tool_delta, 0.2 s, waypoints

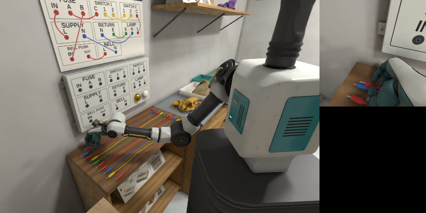R -367 576 628, -35 84 -40, -79 -3 62, 0, tips 18 34 106, 19 56 108, 6 43 67, -10 39 59, -21 39 54. Base. Camera 1404, 0 47 88, 100 0 0

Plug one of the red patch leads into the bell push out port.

R540449402500500500499t500507497i501494497m500501497r500501498l500501498 B500500500
